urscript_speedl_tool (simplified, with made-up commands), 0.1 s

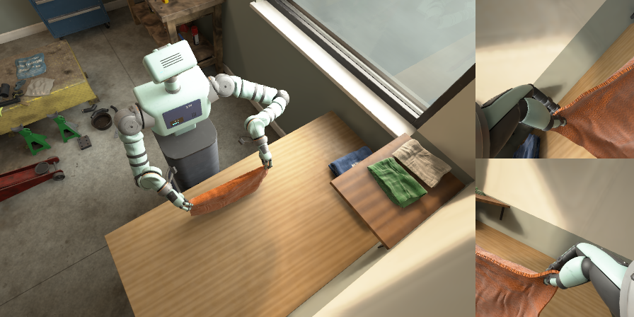R -175 1049 345, 52 86 -2, 47 -31 -83, 0, tips 12 30 106, 19 40 105, 4 41 106. L 160 1050 536, 15 95 -27, -48 31 82, 0, tips 13 -30 106, 19 -42 106, 4 -42 106. Base. Camera 1342, 2 88 48, 100 -3 0

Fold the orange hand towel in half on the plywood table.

right: speedl(in_tool([-0.029, 0.045, 0.061, 0.03, 0.03, 0.02]), a=5)
right: rq_move(255)
right: set_thumb([0.000, 0.000, 0.000])
right: set_index([0.000, 0.000, 0.000])
right: set_middle([0.000, 0.000, 0.000])
left: speedl(in_tool([-0.001, -0.041, 0.072, 0.00, 0.00, 0.00]), a=5)
left: rq_move(255)
left: set_thumb([0.000, 0.000, 0.000])
left: set_index([0.000, 0.000, 0.000])
left: set_middle([0.000, 0.000, 0.000])
set_base([0.000, 0.000, 0.00])
